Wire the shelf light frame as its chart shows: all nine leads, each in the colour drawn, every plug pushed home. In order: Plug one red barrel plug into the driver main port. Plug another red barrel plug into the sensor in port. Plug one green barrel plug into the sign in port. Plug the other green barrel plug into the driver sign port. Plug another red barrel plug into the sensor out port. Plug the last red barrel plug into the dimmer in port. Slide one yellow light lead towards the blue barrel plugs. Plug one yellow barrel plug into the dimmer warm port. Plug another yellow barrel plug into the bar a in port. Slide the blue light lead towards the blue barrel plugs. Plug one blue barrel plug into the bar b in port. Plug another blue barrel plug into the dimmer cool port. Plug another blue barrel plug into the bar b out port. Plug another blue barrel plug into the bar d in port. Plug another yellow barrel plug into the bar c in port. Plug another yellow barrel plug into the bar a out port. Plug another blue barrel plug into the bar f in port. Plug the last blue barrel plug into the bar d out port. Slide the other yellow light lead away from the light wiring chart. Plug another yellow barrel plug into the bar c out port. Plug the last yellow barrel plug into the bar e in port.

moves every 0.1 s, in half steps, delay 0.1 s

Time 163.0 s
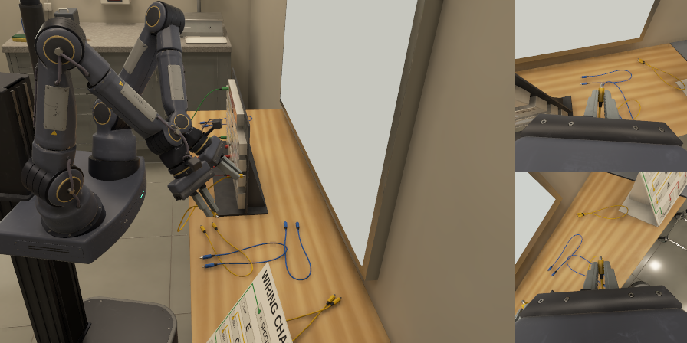C532 R477685495552583481435525428011e398576495 L493685543576564490482507402010e436586597

B472536500
B468541500
B464547500
B461552500
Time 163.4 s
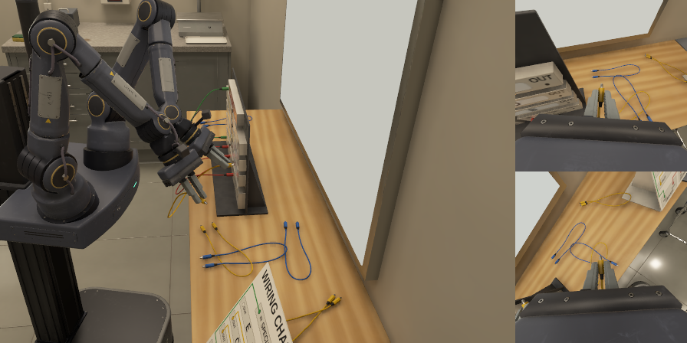C532 R468685512552583481435524428011e388576511 L484684559576564490482507402010e427585613

B459553500
B458555500
B458555500
B460552500
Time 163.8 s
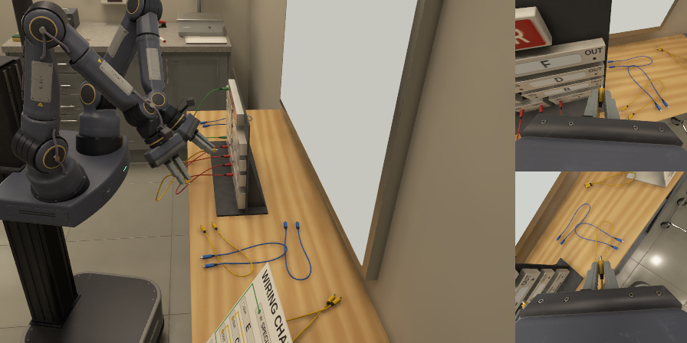C532 R454685537552583481435524428011e374576536 L470685584576564490482507402010e412586637

B462549500
B465546500
B470539501
B474534501
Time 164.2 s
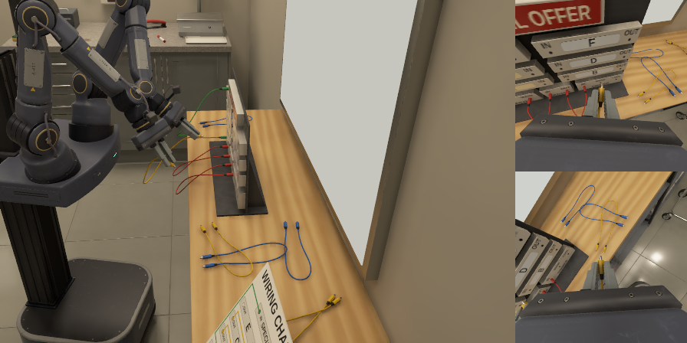C532 R440685560553583481435524428011e361576559 L456684608576564490482506402010e399586660

R500500498 B480526500
B486518500
B492510500
hold
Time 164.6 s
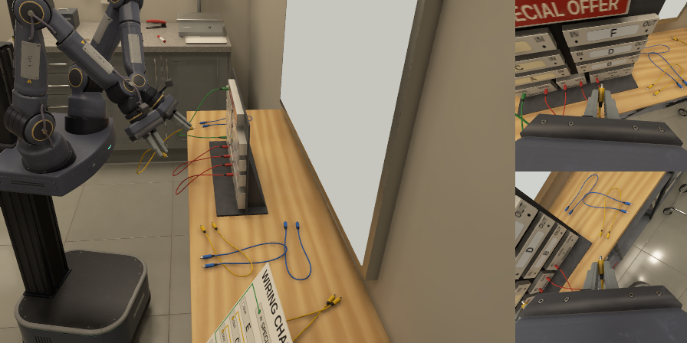C532 R433685573553583481435524428011e354576572 L449684621576564490482506402010e392586673

hold
hold
hold
hold
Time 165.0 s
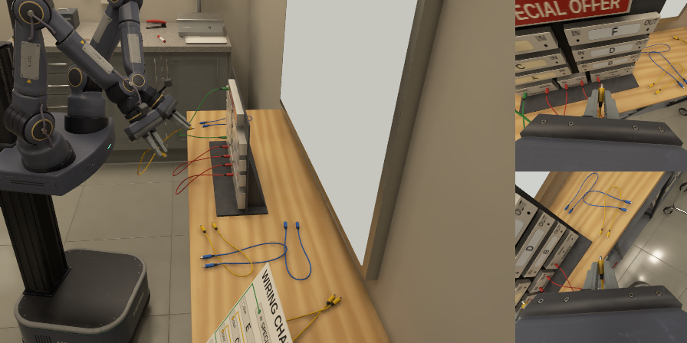C532 R433685574552583481435524428011e354576573 L449685621576564490482507402010e391586674

hold
hold
hold
hold
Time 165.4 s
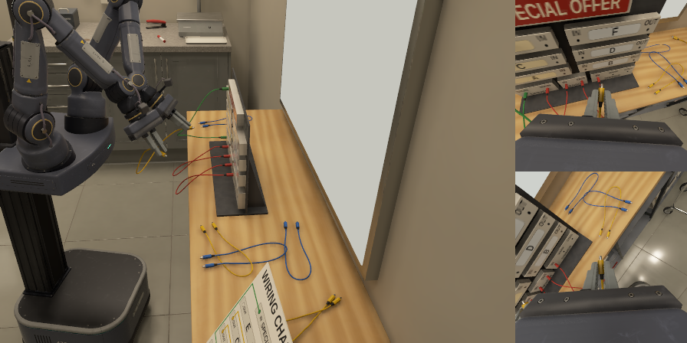C532 R433685574552583481435524428011e353576573 L448685621576564490482507402010e391586674

hold
hold
hold
R512514510498490500500 L504508512501496504500
R529534522494478503500 L510520527503490508500
